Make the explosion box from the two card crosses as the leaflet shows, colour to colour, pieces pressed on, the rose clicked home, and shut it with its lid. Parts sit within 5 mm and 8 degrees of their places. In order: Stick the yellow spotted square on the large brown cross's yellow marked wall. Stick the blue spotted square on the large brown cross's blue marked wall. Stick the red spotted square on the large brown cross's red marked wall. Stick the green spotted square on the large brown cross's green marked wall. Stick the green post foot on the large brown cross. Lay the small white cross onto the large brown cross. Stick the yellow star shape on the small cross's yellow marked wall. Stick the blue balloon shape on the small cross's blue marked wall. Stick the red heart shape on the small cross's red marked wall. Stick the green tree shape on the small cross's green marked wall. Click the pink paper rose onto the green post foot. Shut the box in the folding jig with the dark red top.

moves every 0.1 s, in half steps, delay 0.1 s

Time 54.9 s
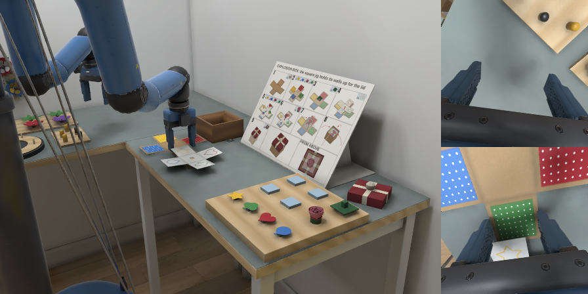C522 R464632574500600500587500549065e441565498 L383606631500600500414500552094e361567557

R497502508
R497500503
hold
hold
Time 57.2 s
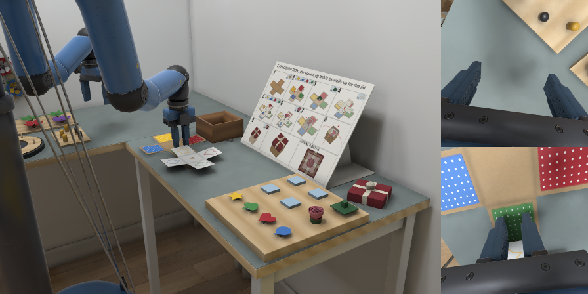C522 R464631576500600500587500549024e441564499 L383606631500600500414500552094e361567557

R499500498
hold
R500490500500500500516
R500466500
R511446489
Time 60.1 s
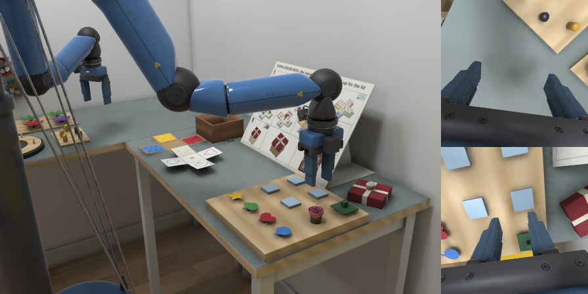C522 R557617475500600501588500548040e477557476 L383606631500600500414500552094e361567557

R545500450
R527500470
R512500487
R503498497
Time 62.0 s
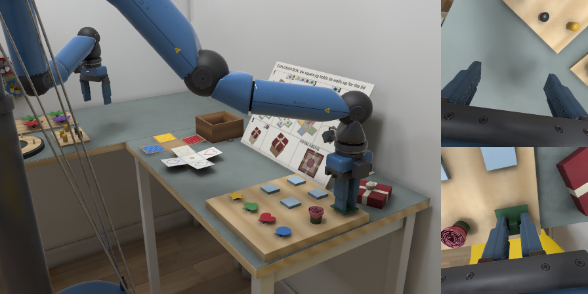C522 R568627463500600500588500548021e490548471 L383606631500600500414500552094e361567557

hold
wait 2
R502500499500500500493
hold
hold
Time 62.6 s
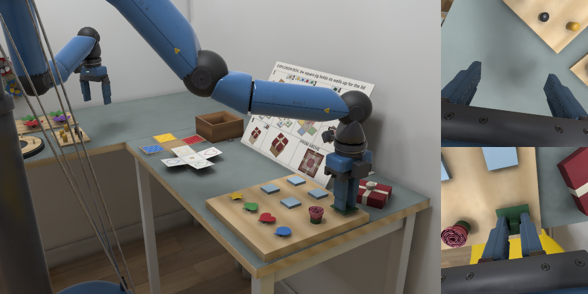C522 R567627463500600500588500548021e490549471 L383606631500600500414500552094e361567557

hold
R498500501500500500495
hold
R500500500500500500496
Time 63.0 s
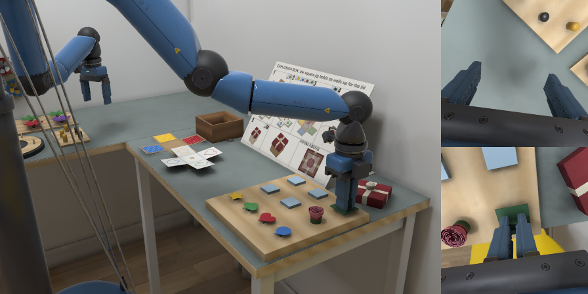C522 R567627463500600500588500548011e490549471 L383606631500600500414500552094e361567557

hold
R500500500500500500496
R500500500500500500504
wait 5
R495472504
R488448513
R461452543
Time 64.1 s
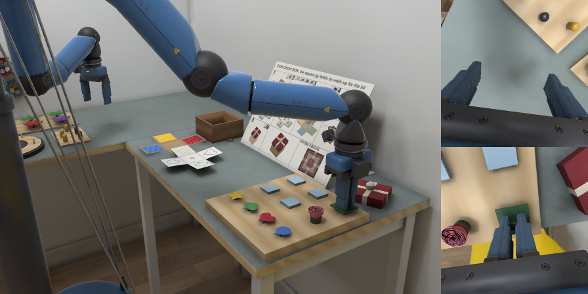C522 R567626463500600500588500548011e489549471 L383606631500600500414500552094e361567557

R434472573
R420488587
R419496590
R420502591
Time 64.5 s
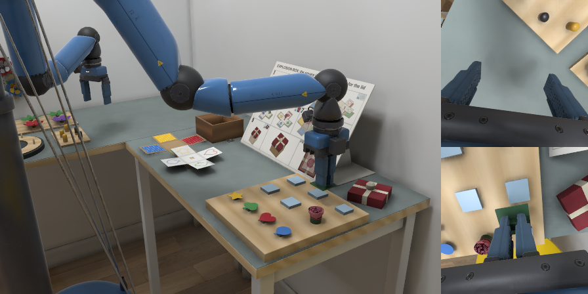C522 R555617477501600500588499548011e475558477 L383606631500600500414500552094e361567557

R420502591
R417502590
R417500590501498502500
R419500590
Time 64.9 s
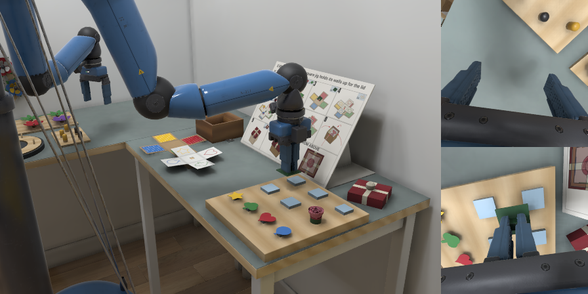C522 R538617497501600500588499548011e459564482 L383606631500600500414500552094e361567557

R420500591
R418502592
R419502590
R419502590
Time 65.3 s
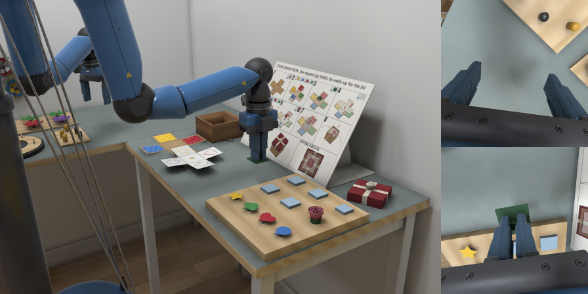C522 R522617514501600499587500549011e448566483 L383606631500600500414500552094e361567557

R420500591
R420500591
R418500592
R418500592
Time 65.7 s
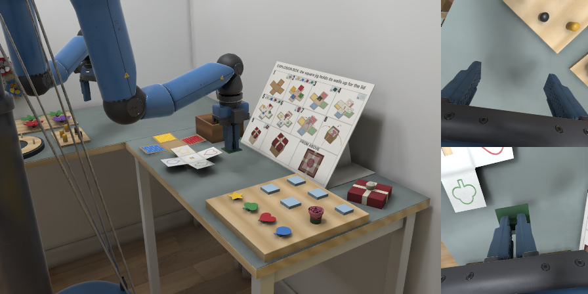C522 R505617534501600499587500549011e443567484 L383606631500600500414500552094e361567557

R420500591
R420500591
R419500590
R420500591
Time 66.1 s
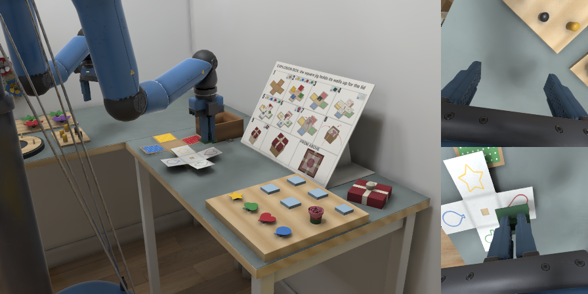C522 R485617556501600499587500549011e442566489 L383606631500600500414500552094e361567557

R418500592
R418500592
R421504589
R433526576
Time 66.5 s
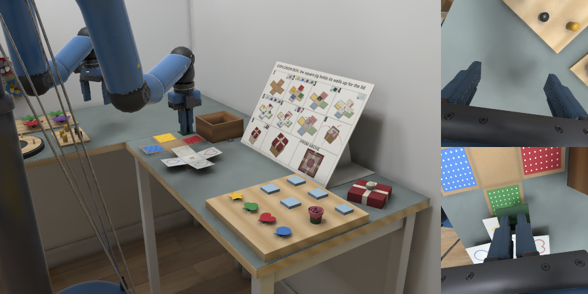C522 R469617574501600499587500549011e442564501 L383606631500600500414500552094e361567557

R448546559
R470550533
R490544513503498501500
R498526501
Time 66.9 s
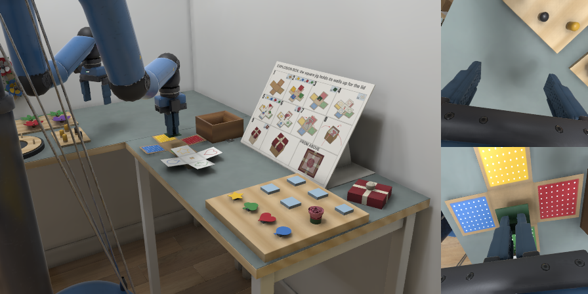C522 R456625589500600499587500549011e441561511 L383606632500600500414500552094e361567557

hold
hold
hold
R502510499
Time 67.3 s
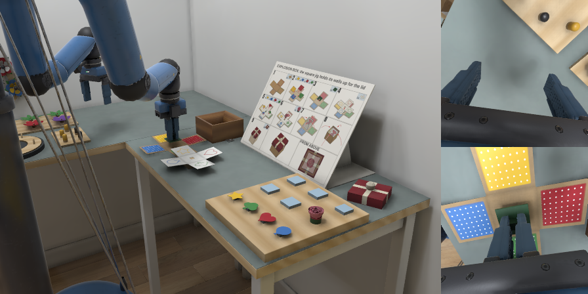C522 R456629589500600500587500549011e441561511 L383606631500600500414500552094e361567557

R502520499500502500500
R502520499
R500518500
R500516500
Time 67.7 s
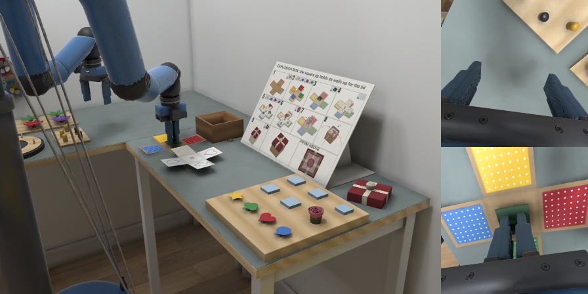C522 R456632589500600500587500549011e441560511 L383606631500600500414500552094e361567557

R500514500
R500510500
hold
R500504500
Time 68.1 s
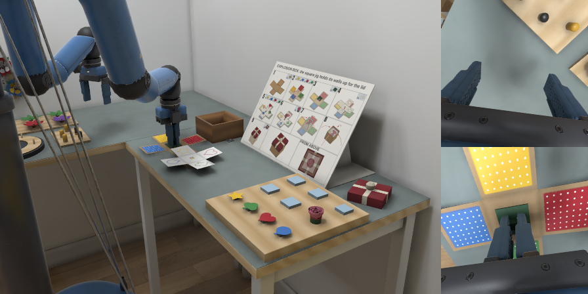C522 R456634589500600500587500549011e442560512 L382606631500600500414500552094e361567557

R500500500
R500498500
hold
hold
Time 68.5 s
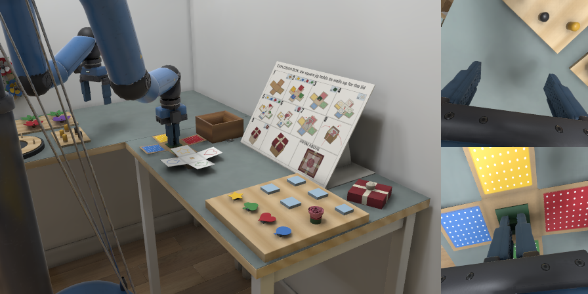C522 R456634589500600500587500549011e441560512 L383606632500600500414500552094e361567557

R499498498500500500527
hold
hold
hold
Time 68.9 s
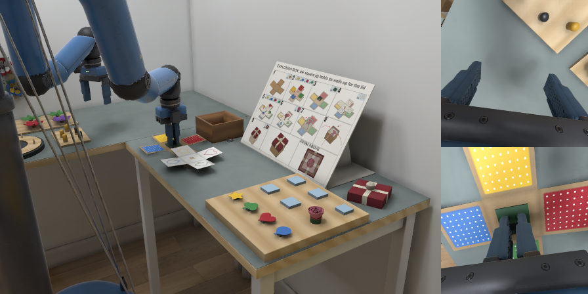C522 R456634589500600500587500549019e441560512 L383606631500600500414500552094e361567557

R500500500
hold
R500496500
R500480500
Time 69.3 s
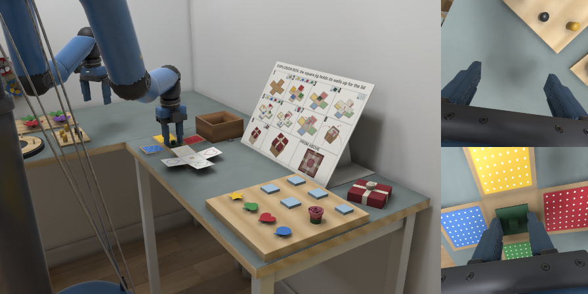C522 R456634589500600500587500549038e441560512 L383606631500600500414500552094e361567557

R500466500
R500462500
R499468498
R499482498
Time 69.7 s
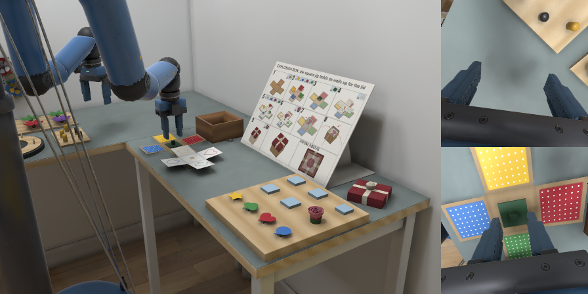C522 R456627589500600501587500549038e441561511 L383606631500600500414500552094e361567557

hold
hold
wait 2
R502480499500500500536
R503462492
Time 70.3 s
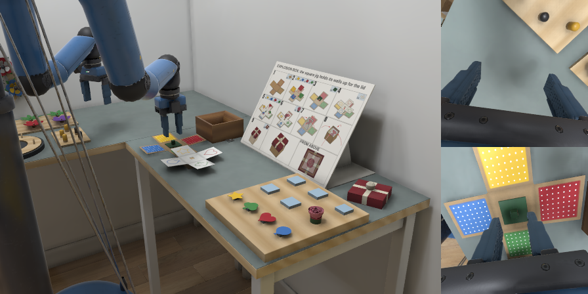C522 R456625589500600500587500549038e441561510 L383606631500600500414500552094e361567557

R514462460
R529472426
R537484408500498500500
R538496406
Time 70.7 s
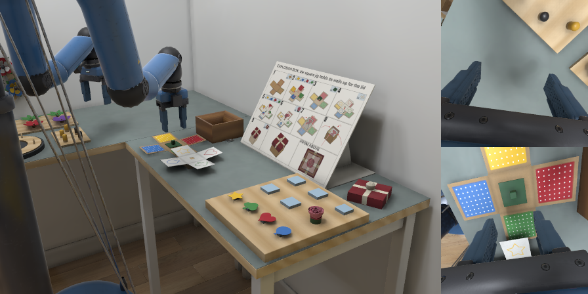C522 R459618581500600501587500549062e441564503 L383606632500600500414500552094e361567557

R534504412497498499500
R529506426
R520512452
R509516475
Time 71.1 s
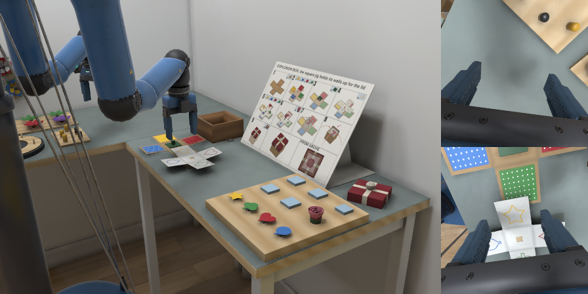C522 R466618564500600500587500550074e439567487 L383606631500600500414500552094e361567557

R503510490
R501504497
hold
hold
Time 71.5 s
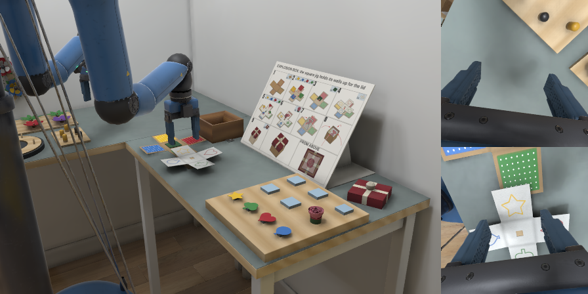C522 R468620559500600500587500550074e438567485 L383606631500600500414500552094e361567557

R500514500500500500493
R500530500
R502538499
R502540499
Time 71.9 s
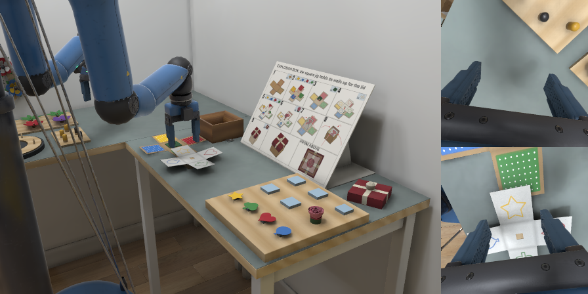C522 R468623559500600500587500550074e438567485 L383606631500600500414500552094e361567557

R500530500
R500518500
R500508500
hold
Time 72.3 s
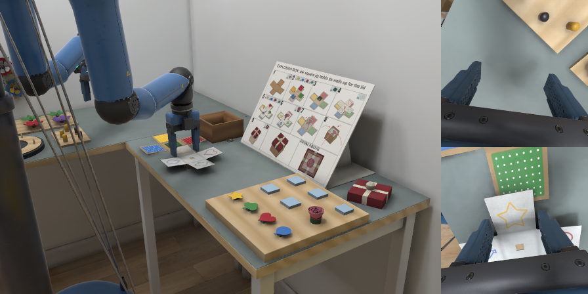C522 R468630559500600500587500550067e438567485 L383606631500600500414500552094e361567557

hold
R500500500500500500496
hold
hold
hold
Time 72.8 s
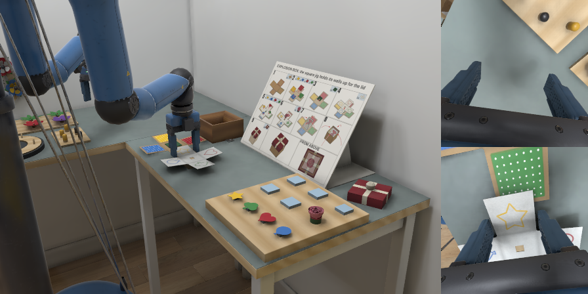C522 R468631559500600500587500550064e438567485 L383606631500600500414500552094e361567557

R500498500500500500496
hold
R500500500500500500496
hold
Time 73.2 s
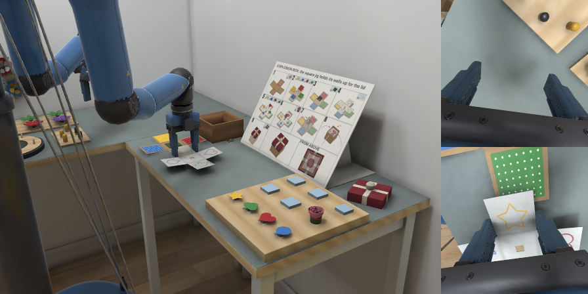C522 R468630559500600500587500550059e438567485 L383606631500600500414500552094e361567557

hold
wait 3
R500478500
R496458506
R483452534
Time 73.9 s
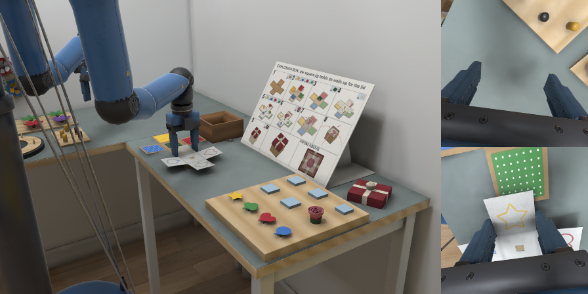C522 R468629559500600500587500550059e438567485 L383606631500600500414500552094e361567557

R469458568500500500500
R460476591
R457492598
R457498598
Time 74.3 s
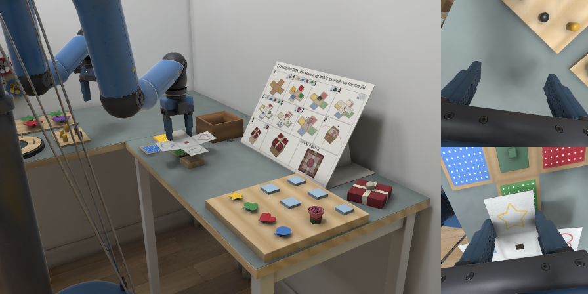C522 R462620572501600500587500550059e440565495 L383606631500600500414500552094e361567557

R456498597503502501500
R460502589
R465506576
R478512549
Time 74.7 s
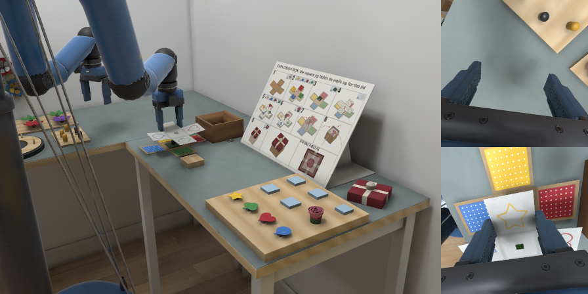C522 R453621593500600500587500549059e441559514 L383606631500600500414500552094e361567557

R490516523
R497512508
hold
hold
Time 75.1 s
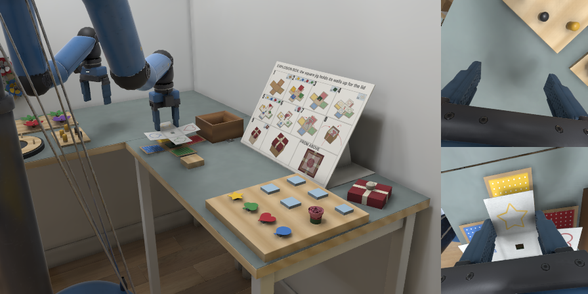C522 R450623600500600500587500549059e440556521 L383606632500600500414500552094e361567557

hold
R500518500
R500536500
R500542500
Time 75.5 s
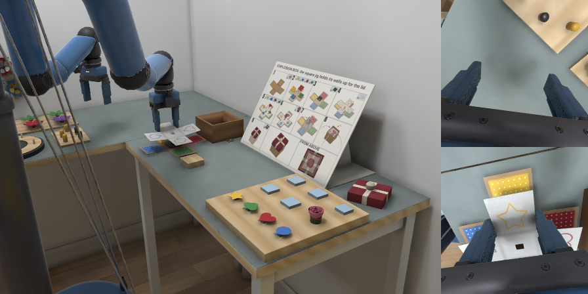C522 R450625600500600500587500549059e440556521 L383606631500600500414500552094e361567557

R500540500
R500530500
R500516500
R500506500
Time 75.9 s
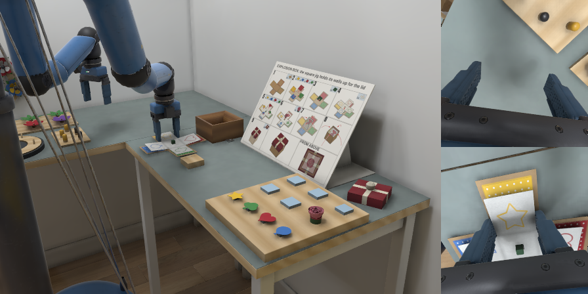C522 R450634600500600500587500549059e440555523 L383606631500600500414500552094e361567557

R500502500
hold
hold
R500500500500500500510
R500500500500500500507
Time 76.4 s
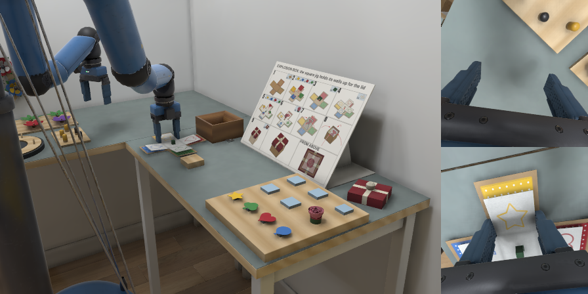C522 R450635600500600500587500549059e440554523 L383606631500600500414500552094e361567557

hold
hold
R500490500
R499470498
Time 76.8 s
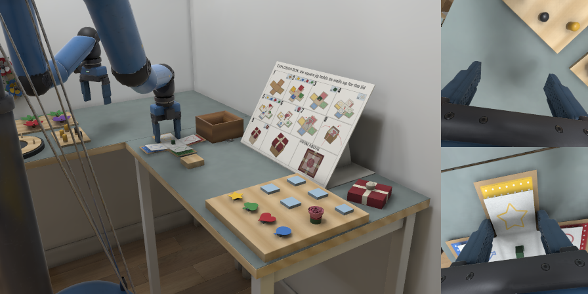C522 R450635600500600500587500549066e440554524 L383606631500600500414500552094e361567557

R499460498
R500464500
R500476500
R500490500
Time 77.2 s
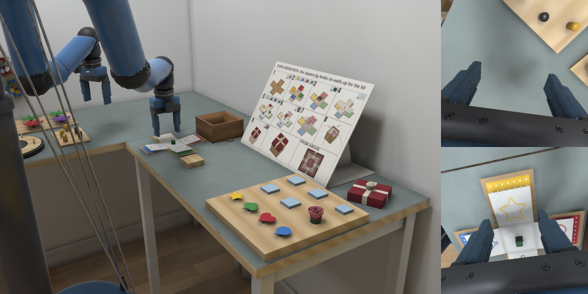C522 R450627600500600501587500549066e440556521 L383606631500600500414500552094e361567557

hold
hold
hold
R502474495500504500488
R507452484500508500500
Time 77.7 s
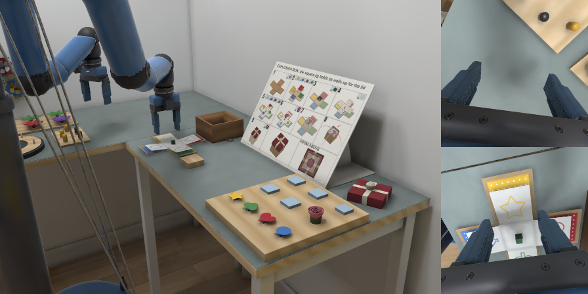C522 R450626600500600500587500549066e440556521 L383606631500600500414500552094e361567557

R523456450500520500500
R542472415500534500500
R550488397498540501500
R550498392498540501500
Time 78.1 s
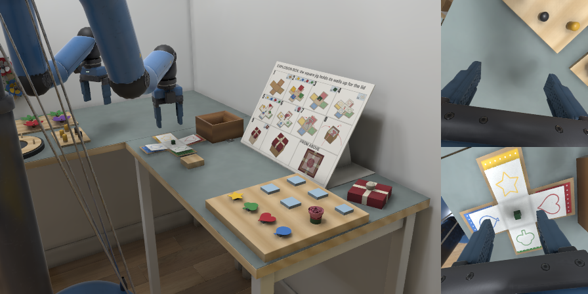C522 R455618590500600501594500535056e441561510 L382606632500600500414500552094e361567557

R550500392497540499500
R552502392497540499500
R551502394500540500500
R551500394500542500500
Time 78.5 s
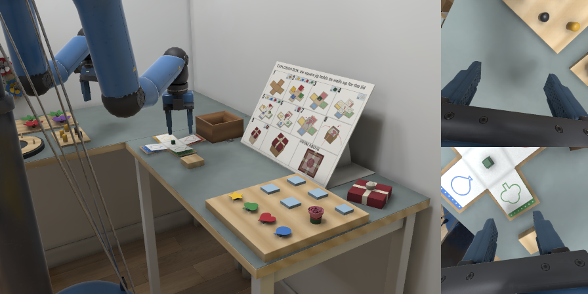C522 R466617567500600501600500506054e440566491 L383606631500600500414500552094e361567557

R552500392497542499500
R552502392497540499500
R550502392497540499500
R551502394497540499500
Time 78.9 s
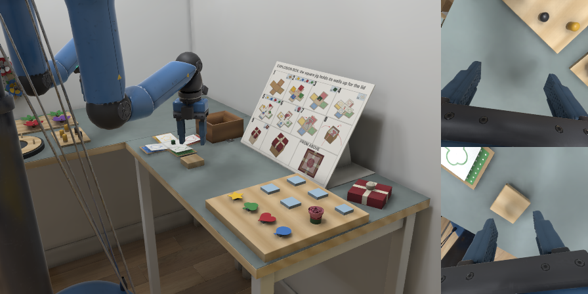C522 R477617543500600501597500475054e434567476 L383606631500600500414500552094e361567557

R551500394499540498500
R551500394499540498500
R550502392497542499500
R552502392497542499500
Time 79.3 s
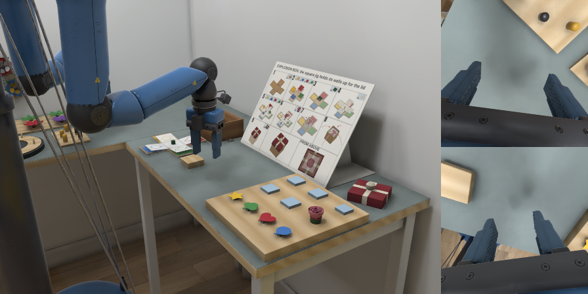C522 R487617523500600501586501450054e426567470 L383606631500600500414500552094e361567557

R553500393497540499500
R551500394498540501500
R551502399498538501500
R546506409497534499500
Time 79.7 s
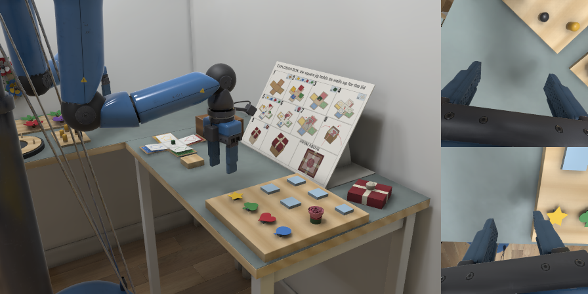C522 R499617497499600501564501423054e423567474 L383606631500600500414500552094e361567557

R531514436497524499500
R516520464497512499500
hold
R500504496499502498500
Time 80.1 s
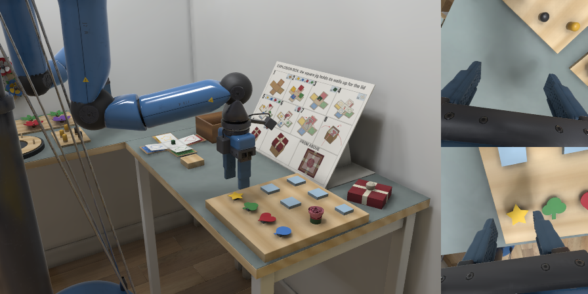C522 R506619483499600501549501413054e427567476 L383606631500600500414500552094e361567557

hold
hold
R502518499500500500493
R502538499
